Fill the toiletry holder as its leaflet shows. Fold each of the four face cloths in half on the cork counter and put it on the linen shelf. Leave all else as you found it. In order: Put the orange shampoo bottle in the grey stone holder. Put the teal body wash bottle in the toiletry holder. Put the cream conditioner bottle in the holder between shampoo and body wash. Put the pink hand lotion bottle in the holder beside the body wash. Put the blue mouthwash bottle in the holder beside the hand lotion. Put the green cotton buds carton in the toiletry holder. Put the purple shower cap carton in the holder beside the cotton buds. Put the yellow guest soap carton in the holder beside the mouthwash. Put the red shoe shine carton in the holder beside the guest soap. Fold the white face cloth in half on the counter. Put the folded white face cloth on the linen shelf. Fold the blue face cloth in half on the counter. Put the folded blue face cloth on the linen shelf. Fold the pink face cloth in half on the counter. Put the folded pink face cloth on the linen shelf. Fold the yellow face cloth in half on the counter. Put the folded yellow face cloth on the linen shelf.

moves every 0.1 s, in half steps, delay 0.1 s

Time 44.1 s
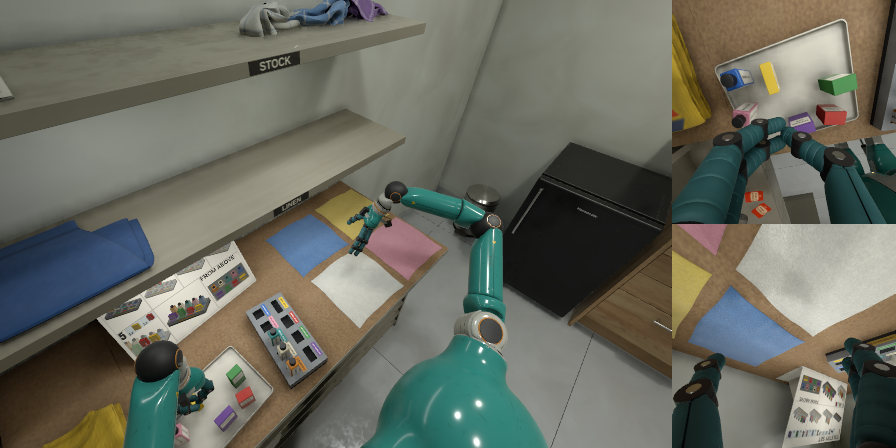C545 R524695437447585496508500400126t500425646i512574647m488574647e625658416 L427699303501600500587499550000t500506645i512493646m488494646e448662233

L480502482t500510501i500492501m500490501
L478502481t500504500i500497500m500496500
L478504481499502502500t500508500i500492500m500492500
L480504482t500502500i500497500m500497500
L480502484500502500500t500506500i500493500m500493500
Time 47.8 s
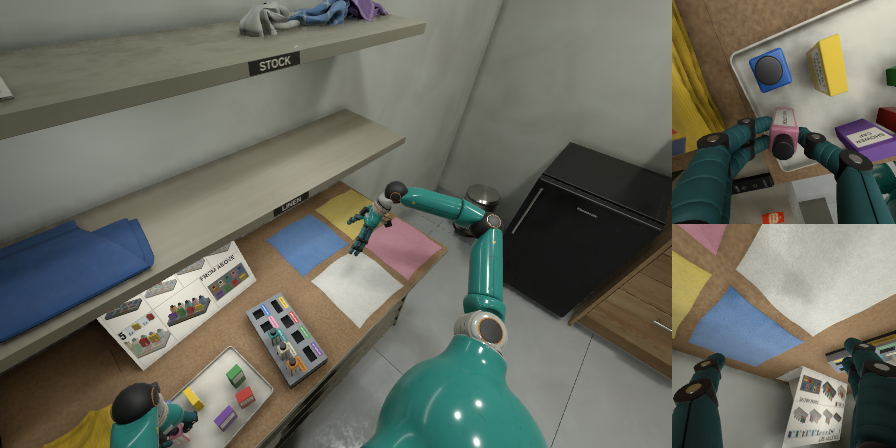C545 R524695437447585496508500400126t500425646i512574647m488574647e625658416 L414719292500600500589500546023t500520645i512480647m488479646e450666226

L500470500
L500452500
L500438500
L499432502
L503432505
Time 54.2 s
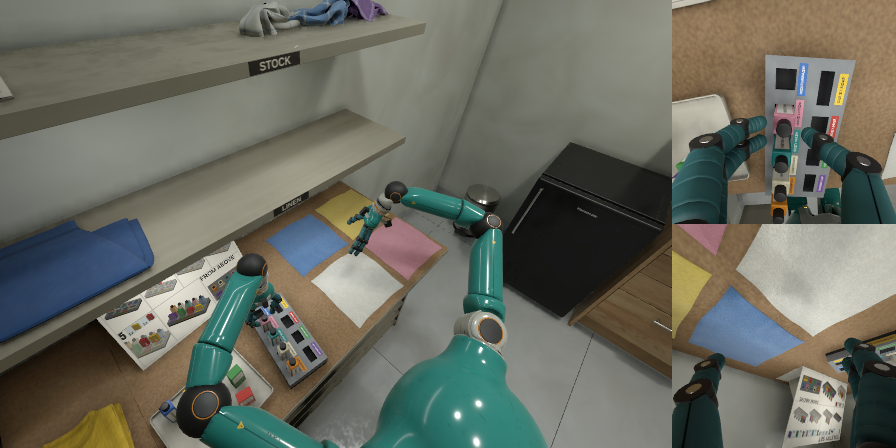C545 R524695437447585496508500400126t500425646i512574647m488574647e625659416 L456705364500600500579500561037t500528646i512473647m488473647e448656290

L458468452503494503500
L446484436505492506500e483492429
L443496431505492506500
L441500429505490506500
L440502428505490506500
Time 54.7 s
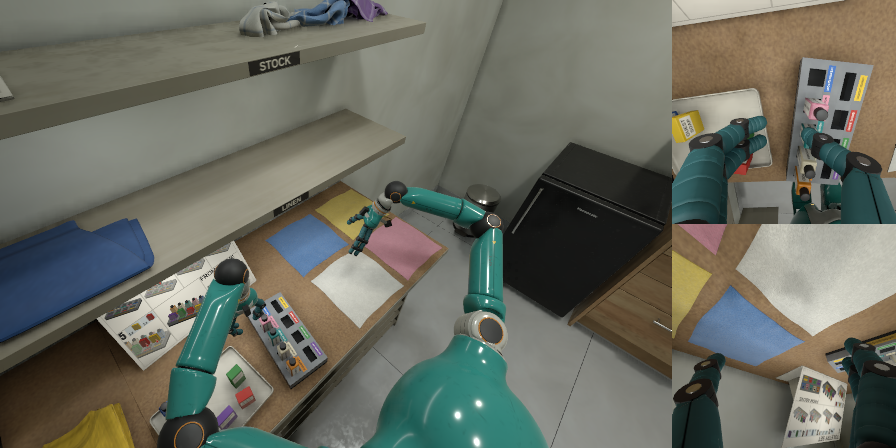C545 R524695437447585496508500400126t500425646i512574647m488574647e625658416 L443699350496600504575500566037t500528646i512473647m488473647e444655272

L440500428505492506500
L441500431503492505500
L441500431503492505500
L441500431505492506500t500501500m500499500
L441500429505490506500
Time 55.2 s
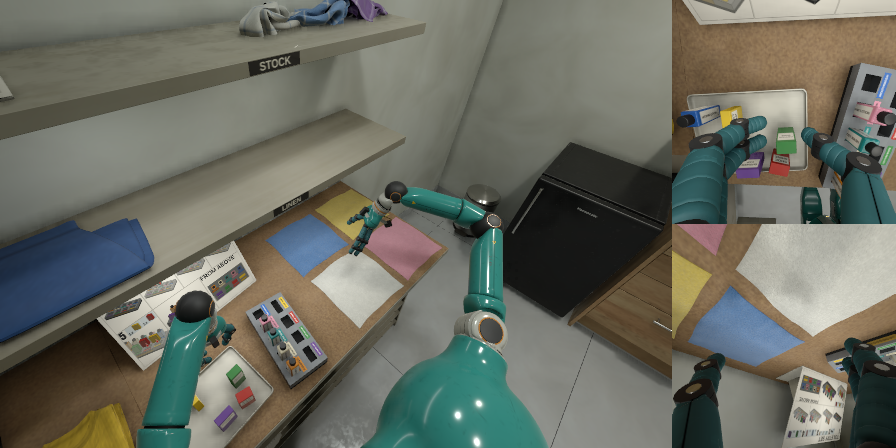C545 R524695437447585496508500400126t500425646i512574647m488574647e625658416 L427699331491599508570501572037t500528646i512473647m488473647e443659252

L441500429505490506500e511504441
L441500431505492506500
L441500431505492506500
L443506431503490505500
L447516437503492505500
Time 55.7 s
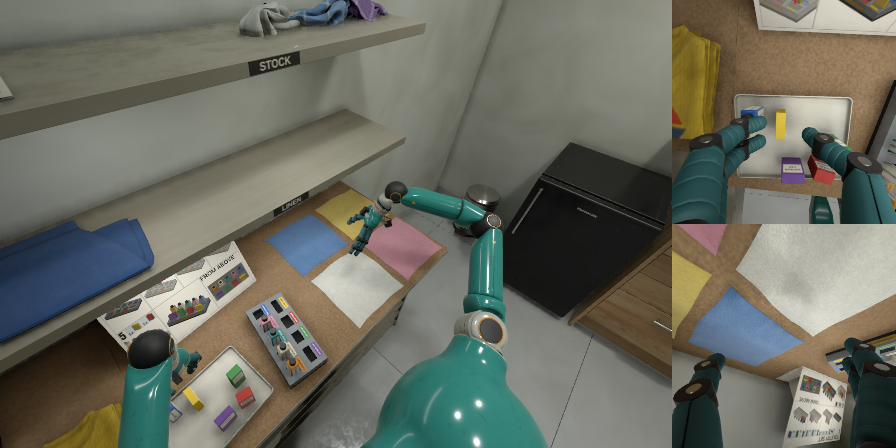C545 R524695437447585496508500400126t500425646i512574647m488574647e625658416 L411699312486598511563500577039t500529646i512473647m488472647e447662237

L468536459503496503500
L486552483
L497554497
L498548499
L500544500
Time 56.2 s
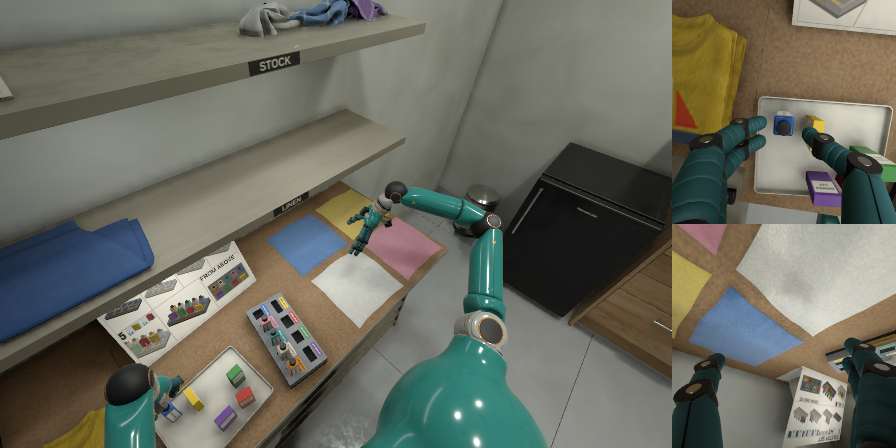C545 R524695437447585496508500400126t500425646i512574647m488574647e625658416 L405710304484598513561500579039t500529646i512473647m488472647e448665231

L500542500
L500534500
L502524501
L500514500
hold
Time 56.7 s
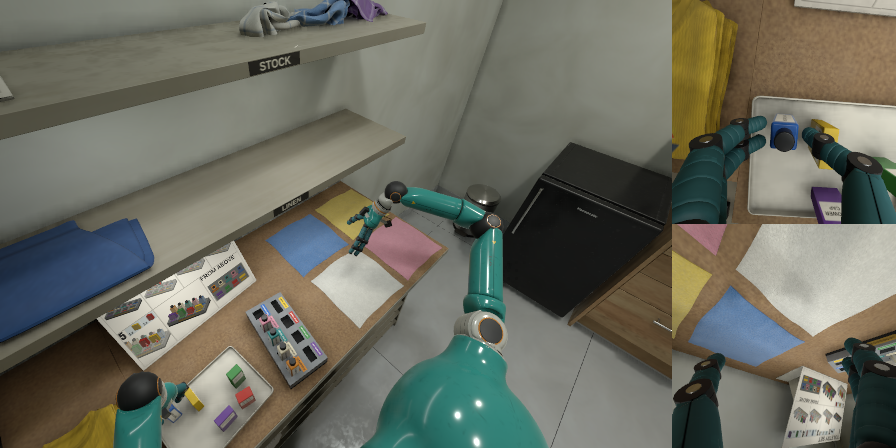C545 R524695437447585496508500400126t500425646i512574647m488574647e625658416 L405719304484598512561500579039t500529646i512473647m488472647e448666230

L500500500
hold
Lt500495500i500505500m500505500
Lt500494500i500506500
Lt500494500i500506500m500505500
Lt500494500i500506500m500505500
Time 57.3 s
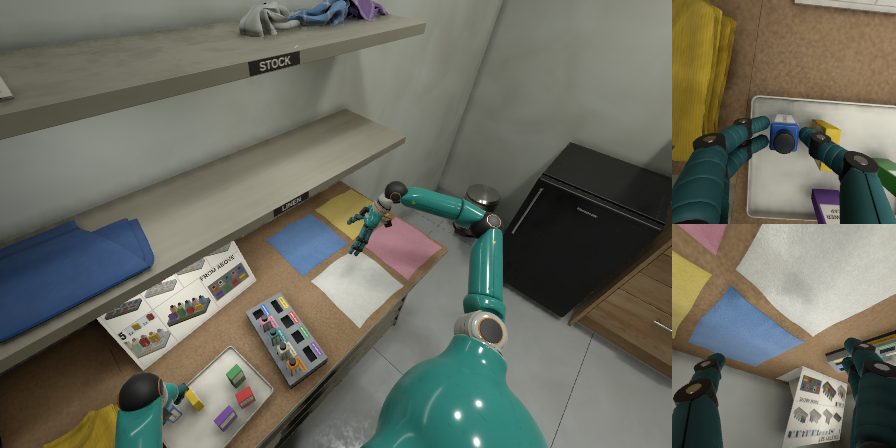C545 R524695437447585496508500400126t500425646i512574647m488574647e625658416 L405719304484598513561500579029t500523646i512478647m488477647e448666230

Lt500494500i500506500m500505500
Lt500499500i500502500m500505500
Lt500496498i500504498m500502499
Lt500491497i500507497m500505498
Lt500486495i500510496m500508497
Lm500509497
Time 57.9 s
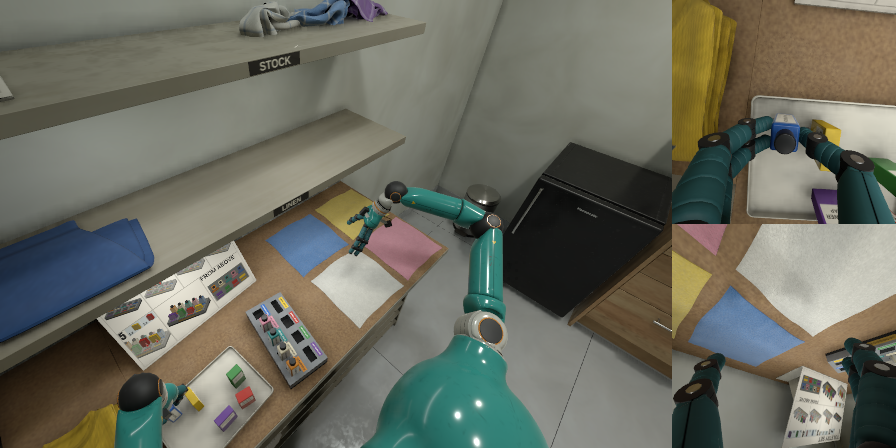C545 R524695437447585496508500400126t500425646i512574647m488574647e625658416 L405719304484598513561500579023t500521646i512481647m488479647e448666230

Lt500487495i500510497
Lm500509497
hold
Li500511497
hold
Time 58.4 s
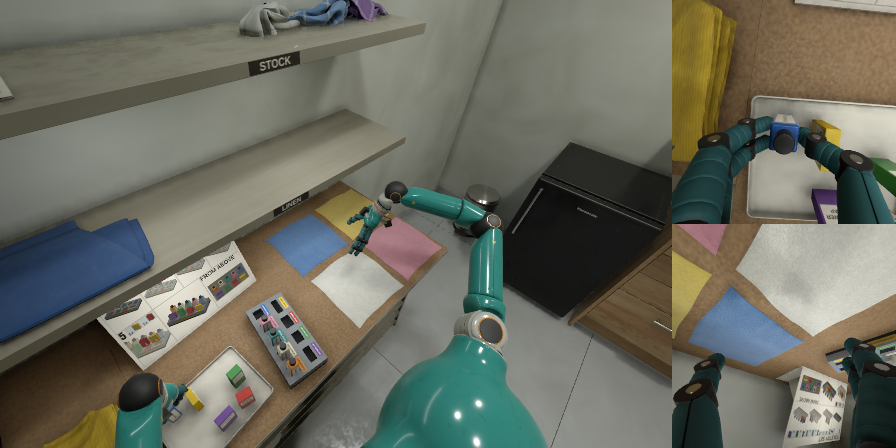C545 R524695437447585496508500400126t500425646i512574647m488574647e625658416 L405719304484598513561500579023t500520645i512481647m488480647e448666230

L500498500
L500486500
L500470500
L500452500
L500438500
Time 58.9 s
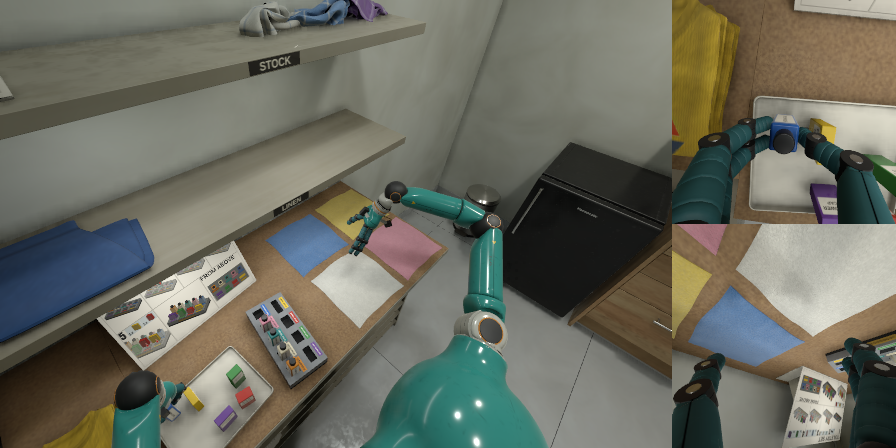C545 R524695437447585496508500400126t500425646i512574647m488574647e625658416 L404713304483598513561500579023t500520645i512481647m488480647e448665230

L501426502
L504424509
L520444533500502500500e493480531
L537468559500506500500
L545484575500508500500
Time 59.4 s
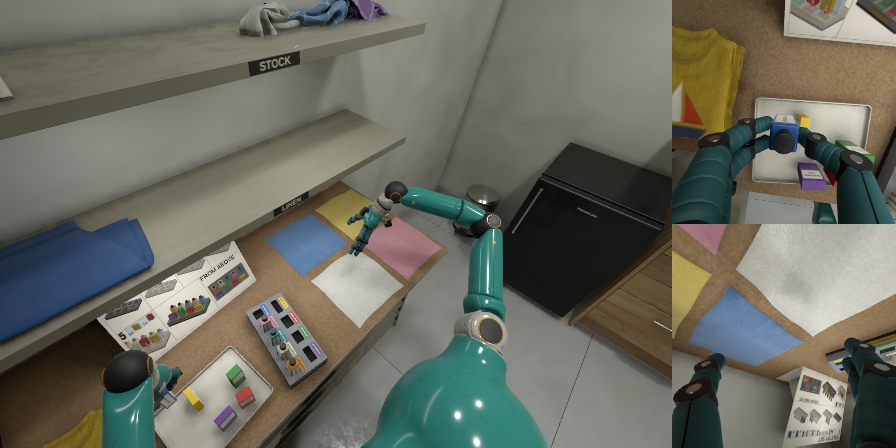C545 R524695437447585496508500400126t500425646i512574647m488574647e625659416 L409697311484598513563500578023t500520645i512481647m488480647e447661237

L547496580498508499500
L549500581500508500500
L549502581500510500500
L550502579500510500500
L547500580500508500500e497486562
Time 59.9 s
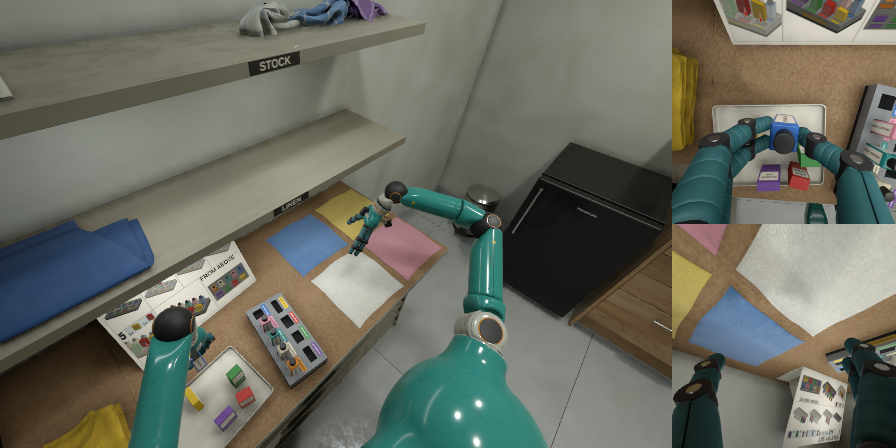C545 R524695437447585496508500400126t500425646i512574647m488574647e625659416 L422697333485598514569501572023t500520645i512481647m488480647e443659253

L547500580502508499500e499484566
L549498581502510499500e501490569
L548500578500508500500e504492572
L547500580500508500500e510488574
L549500581500508500500
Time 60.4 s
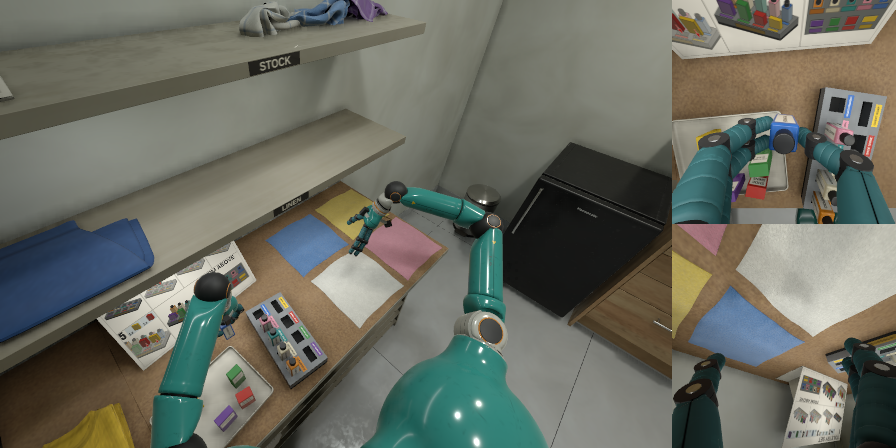C545 R524695437447585496508500400126t500425646i512574647m488574647e625659416 L435697355486598515574500567023t500520645i512481647m488480647e444655273

L550502579500510500500
L548506578502510501500
L543516573502508501500
L530536548500506500500
L514552523
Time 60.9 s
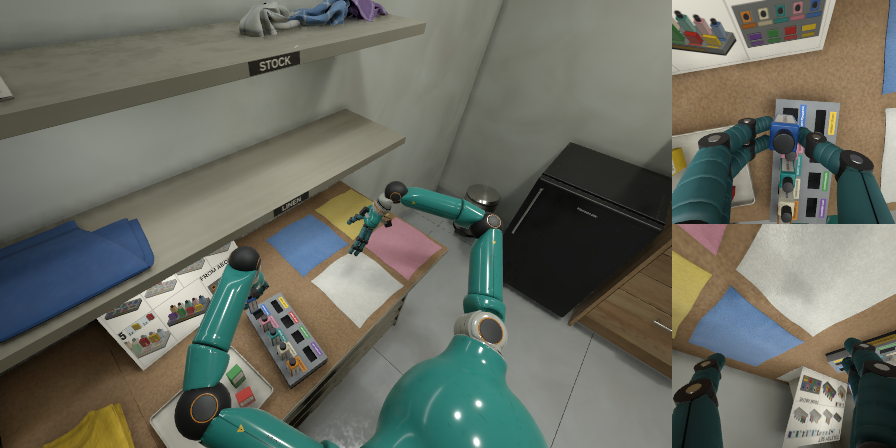C545 R524695437447585496508500400126t500425646i512574647m488574647e625659416 L447701374487598516579501561023t500520645i512481647m488480647e448656291

L504550507
L502536501
L500518500
L498506499
hold
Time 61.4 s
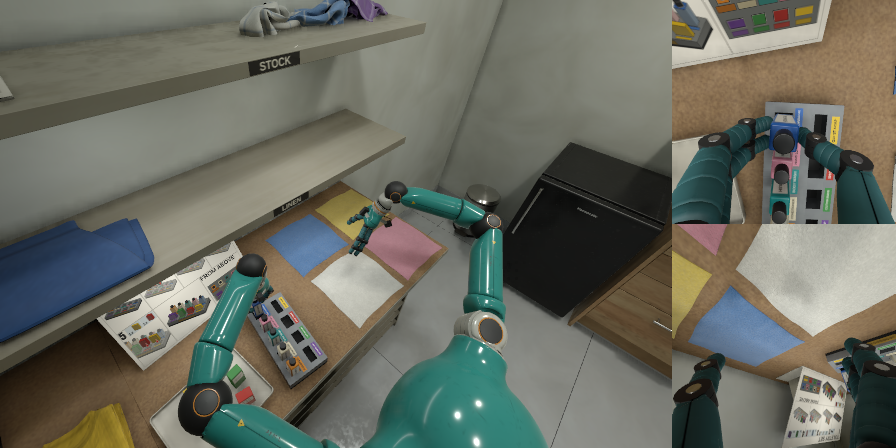C545 R524695437447585496508500400126t500425646i512574647m488574647e625659416 L448709375487598516579500561023t500520645i512481647m488480647e447660291

hold
L501502498
L501504498
L501510498
L500514500
L500518500
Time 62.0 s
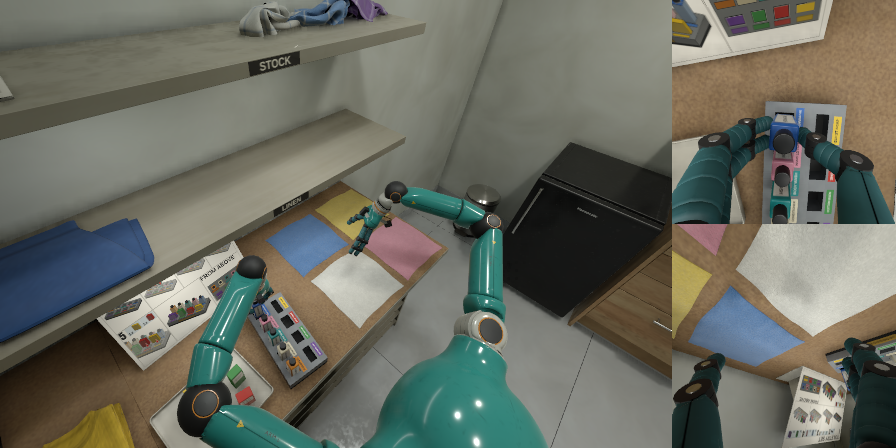C545 R524695437447585496508500400126t500425646i512574647m488574647e625659416 L448711375487598516580500561023t500520645i512481647m488480647e447661291

L502522501
L500524500
L500522500e499502498
L500518500
L500512500
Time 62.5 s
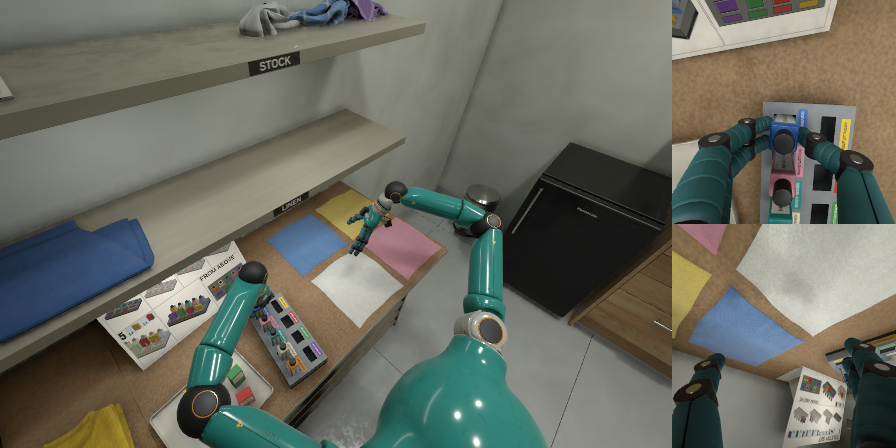C545 R524695437447585496508500400126t500425646i512574647m488574647e625659416 L448717375487598516580500561023t500520645i512481647m488480647e446662291

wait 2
Lt500494498i500506498m500505499
Lt500499500i500501500m500500501
Lt500501500i500498500m500498500
Lt500502500i500497500m500497500
Lt500503500i500496500m500496500
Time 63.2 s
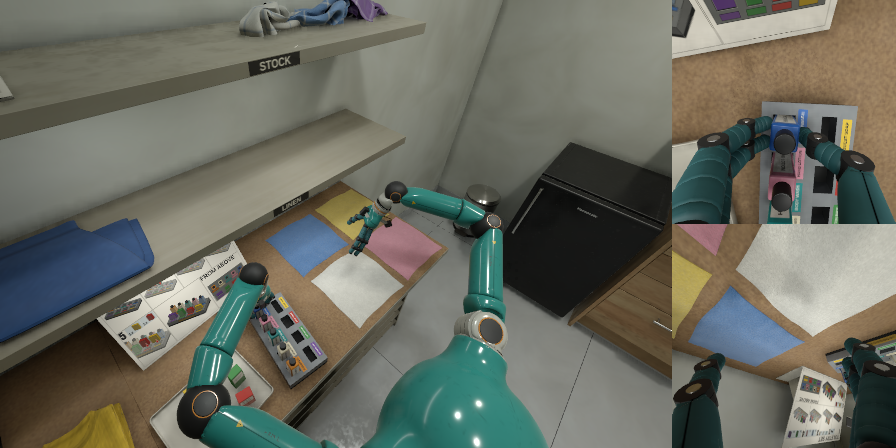C545 R524695437447585496508500400126t500425646i512574647m488574647e625659416 L448718375487598516580500561027t500522646i512479647m488478647e446662291

L500502500t500506500i500493500m500494500
Li500495500m500497500
Lt500503500
hold
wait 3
L500488500
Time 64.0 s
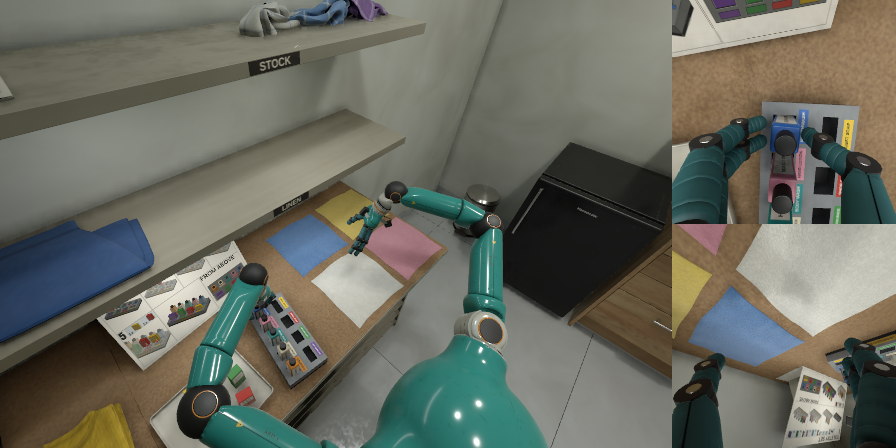C545 R524695437447585496508500400126t500425646i512574647m488574647e625659416 L448718375487598516580500561037t500528646i512473647m488474647e446662291

L500474500
L500458500
L500448500
L500440500
L499438498
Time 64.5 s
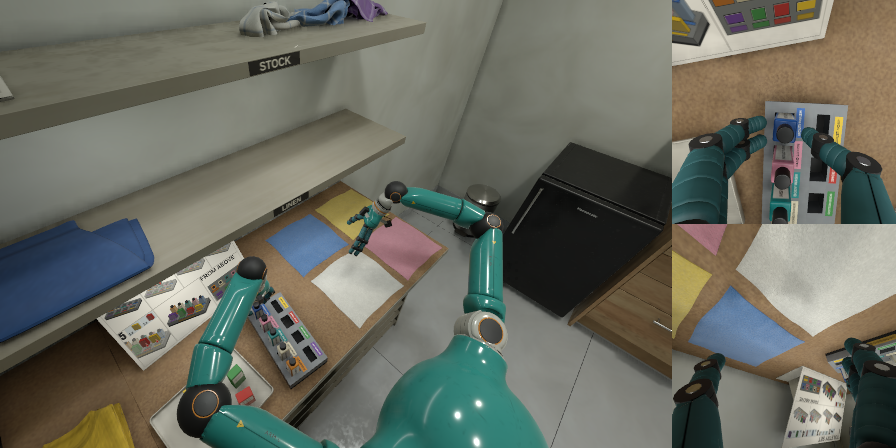C545 R524695437447585496508500400126t500425646i512574647m488574647e625659416 L448708375487598516579500561037t500528646i512473647m488474647e448658291

L498452485498510499500
L498470472496522499500
L494486463496530501500
L493494458494532500500
L494500457494534500500
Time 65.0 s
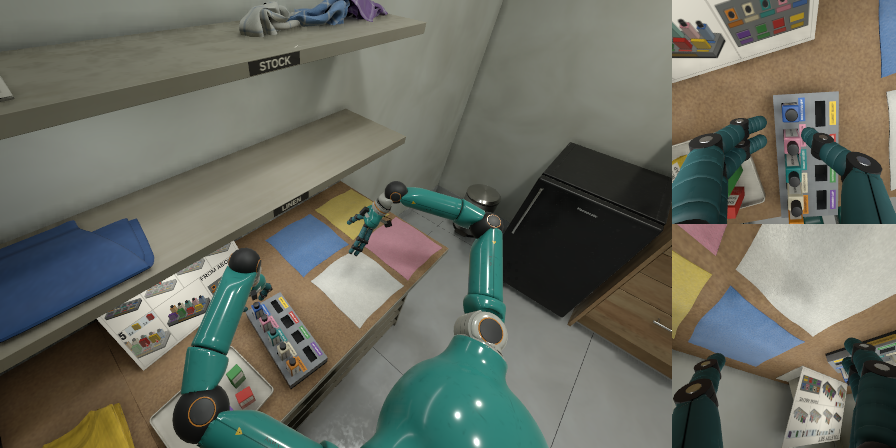C545 R524695437447585496508500400126t500425646i512574647m488574647e625659416 L447699368490598516589502546037t500528646i512473647m488474647e446656285

L493500458494534500500
L494500457494534498500e492498462
L494500457494534498500i500501500
L494500457494534500500
L494502457494534500500
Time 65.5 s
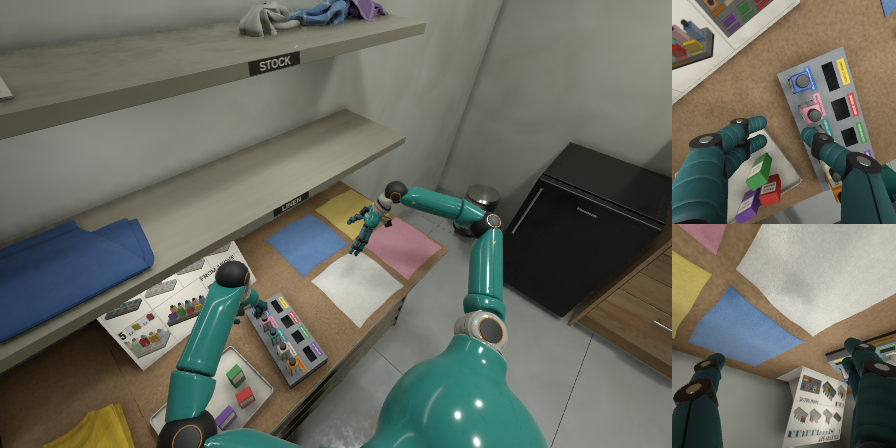C545 R524695437447585496508500400126t500425646i512574647m488574647e625658416 L445698356495599513599503516037t500528646i512473647m488474647e444657275

L494500457494534500500
L494500457494534500500
L494500457494534500500
L494500457494536500500
L494500457494536500500
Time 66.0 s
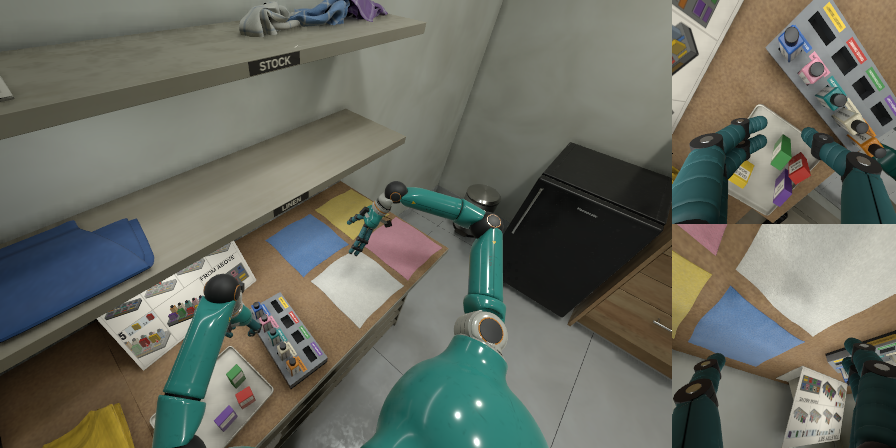C545 R524695437447585496508500400126t500425646i512574647m488574647e625658416 L444699344498600508598504483037t500528646i512474647m488474647e443658266

L494498457494534498500t500499500
L494498457494534498500
L494502457494534500500
L495504461494534500500
L495506465494532500500
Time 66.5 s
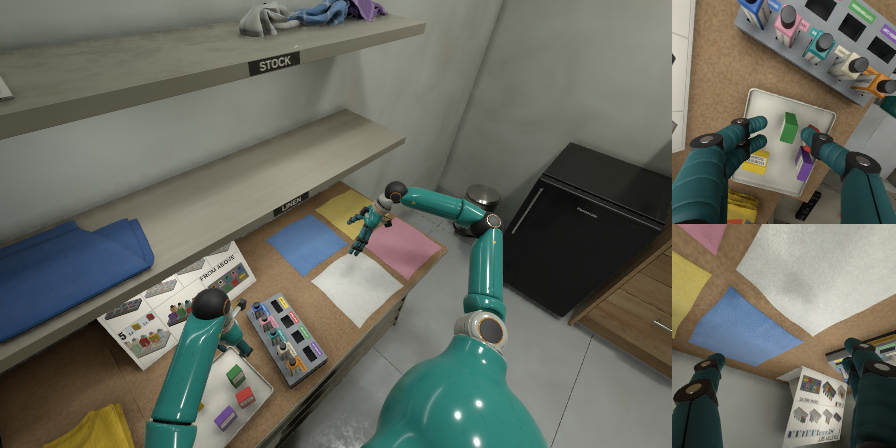C545 R524695437447585496508500400126t500425646i512574647m488574647e625658416 L442699332500600503588502452036t500527646i512474647m488474647e442660257

L496522472494524500500e502502478
L497538476496514501500
L499548487498506499500
L499552496
L500552500
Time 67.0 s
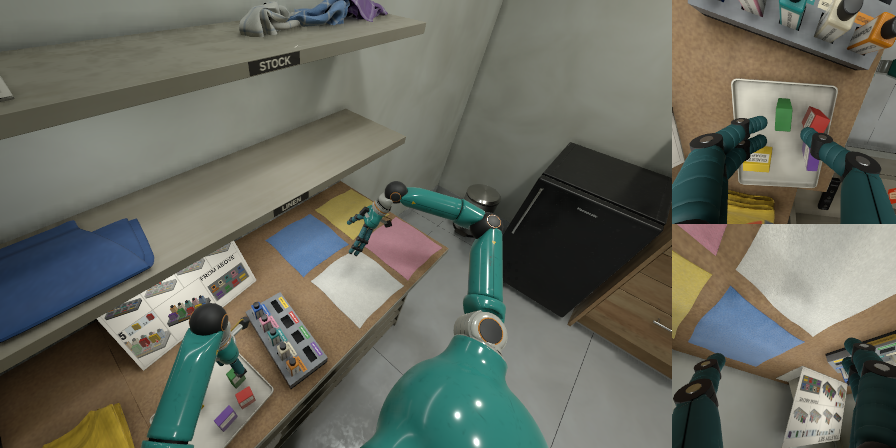C545 R524695437447585496508500400126t500425646i512574647m488574647e625659416 L441707326500600500579500438036t500527646i512474647m488474647e442663252

L500544500
L500534500
L500524500
L500514500
hold
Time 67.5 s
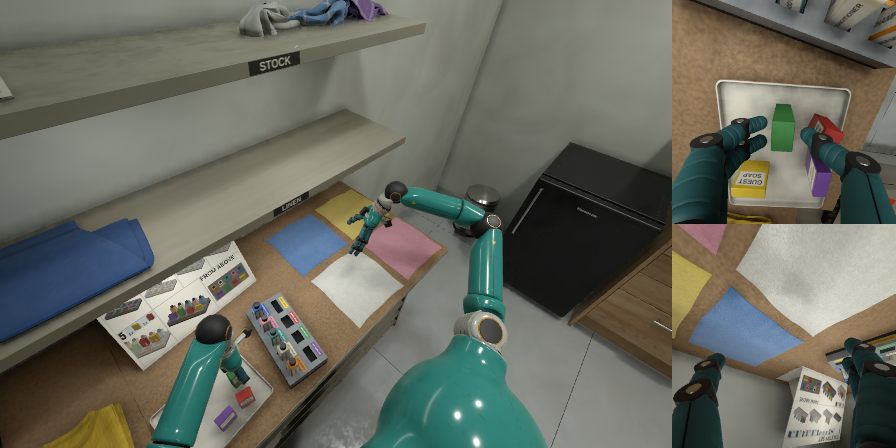C545 R524695437447585496508500400126t500425646i512574647m488574647e625659416 L441717326500600499579500439036t500527646i512474647m488474647e442665252

L500500500
hold
Lt500495500i500506500m500505500
Lt500494500m500506500
Lt500494500i500506500m500506500
Lt500494500i500506500m500506500
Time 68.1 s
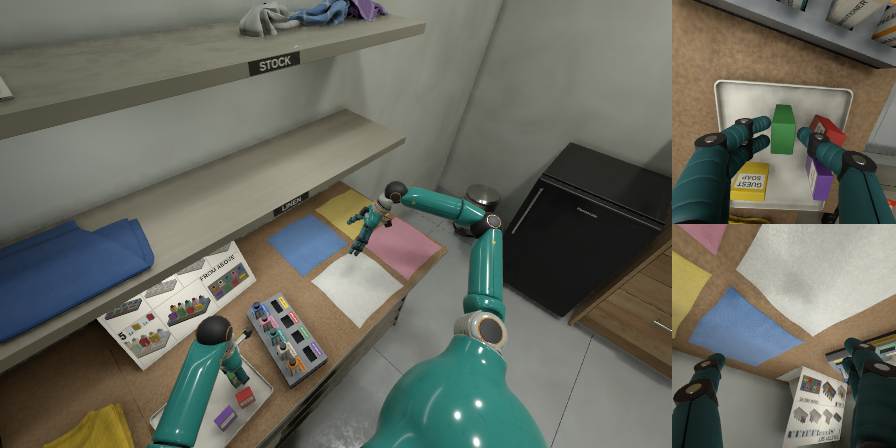C545 R524695437447585496508500400126t500425646i512574647m488574647e625659416 L441717326500600500579500439026t500522646i512479647m488479647e442665252

Lt500494500i500506500m500506500
Lt500497500i500507500m500506500
Lt500497499i500503499m500502499
Lt500493497i500505497m500504498
Lt500490496i500506497m500505497
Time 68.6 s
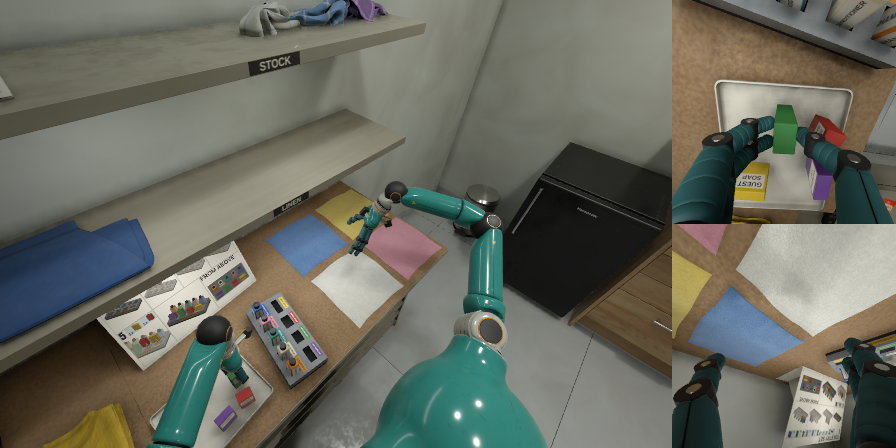C545 R524695437447585496508500400126t500425646i512574647m488574647e625659416 L441717326500600500579500439020t500519646i512482647m488482647e442665252

Lm500506498
Li500507498m500507498
hold
hold
L500486500
L500470500
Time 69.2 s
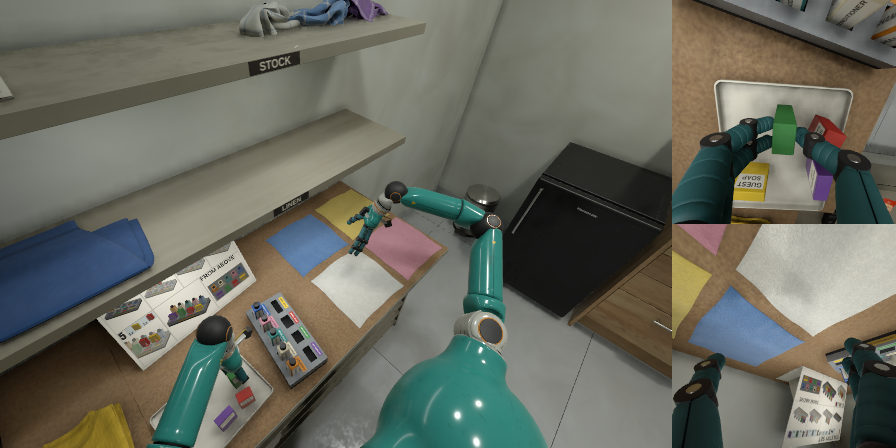C545 R524695437447585496508500400126t500425646i512574647m488574647e625659416 L441717326500600499579499439019t500518646i512482647m488482647e442665252

L500452500
L500440500
L500434500e506476508
L499434502
L505430504
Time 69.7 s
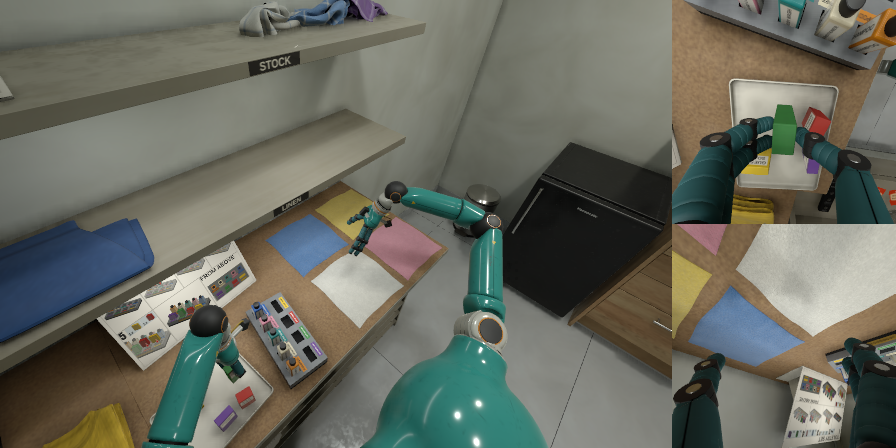C545 R524695437447585496508500400126t500425646i512574647m488574647e625658416 L441702326500600500579500439019t500518646i512482647m488482647e443660254

L510428507500498500500
L517450513500486500500
L522476519500474500500
L527492522500468500500
L533498524500466500500
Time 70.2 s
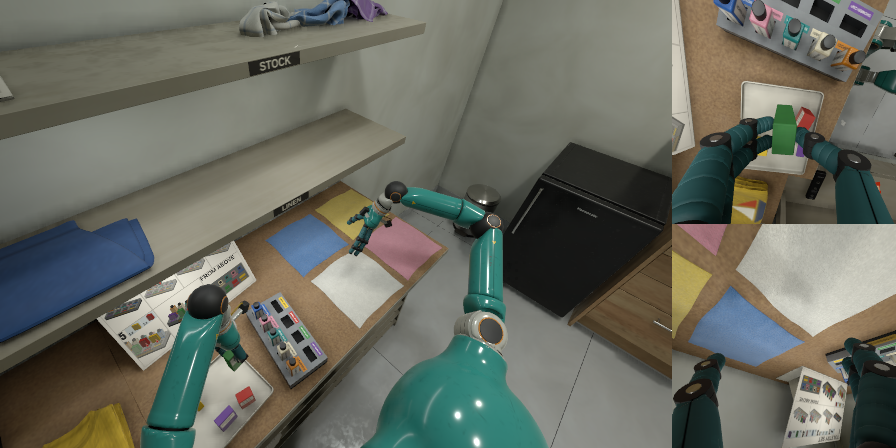C545 R524695437447585496508500400126t500425646i512574647m488574647e625659416 L445689330500600500586500449019t500518646i512482647m488482647e444656260

L536500527500466500500
L536500527500466500500e505486526
L536500527500466500500e507482525
L536500527500466500500
L536500527500466500500
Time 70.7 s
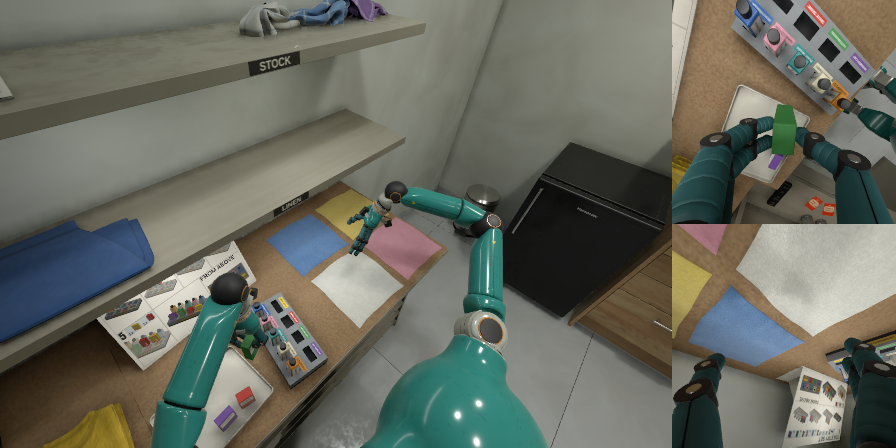C545 R524695437447585496508500400126t500425646i512574647m488574647e625658416 L455689337500600500598500479019t500518646i512482647m488482647e445653267

L534500527500466500500
L534500527501466498500
L535500529501466498500
L535500529500466500500
L536500527500466500500
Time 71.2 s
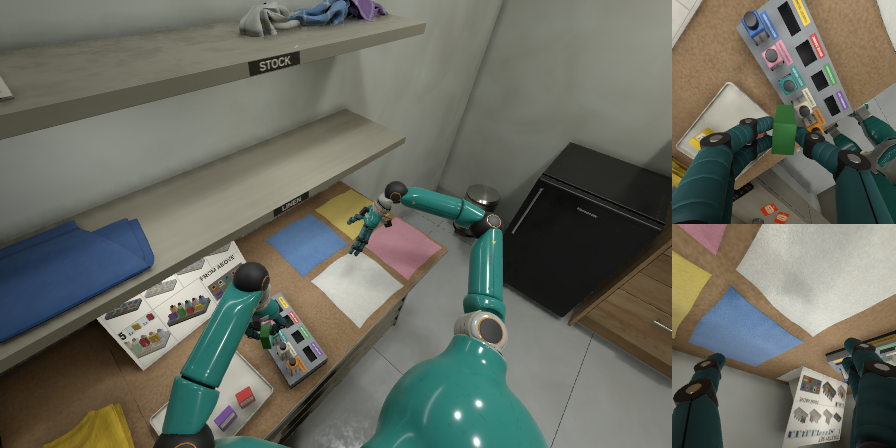C545 R524695437447585496508500400126t500425646i512574647m488574647e625658416 L465689345501600500599500511019t500518646i512482647m488482647e447650275

L536500527500464500500
L536500527500464500500
L536500527500466500500e516482530
L534502527500466500500
L531504523500466500500
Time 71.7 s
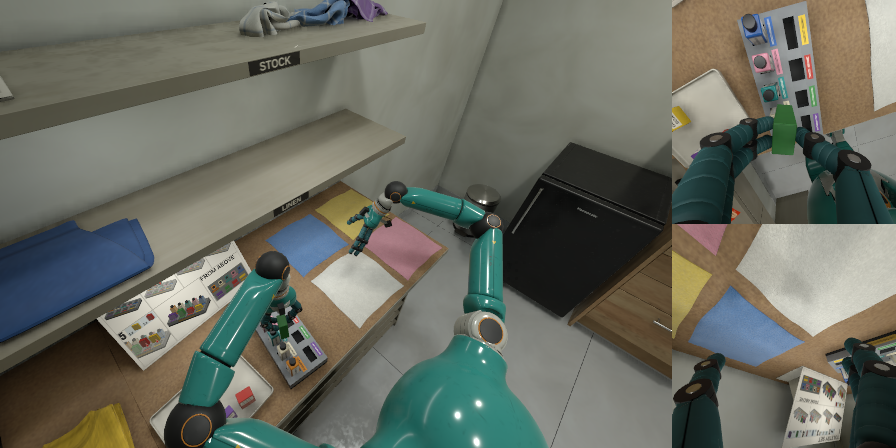C545 R524695437447585496508500400126t500425646i512574647m488574647e625659416 L475689352500600500590500543019t500518646i512482647m488482647e451647283

L527512520501468498500
L524528517501476498500
L519544514500488500500
L510556507500496500500
L503562503
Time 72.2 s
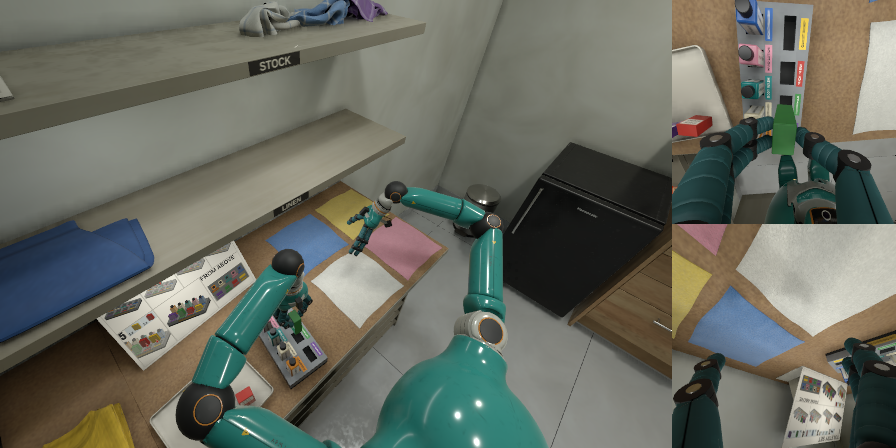C545 R524695437447585496508500400126t500425646i512574647m488574647e625659416 L481697357501600500579500561019t500518646i512482647m488482647e451649288

L498552499e492516500
L498536499e496506499
L500518500
hold
hold
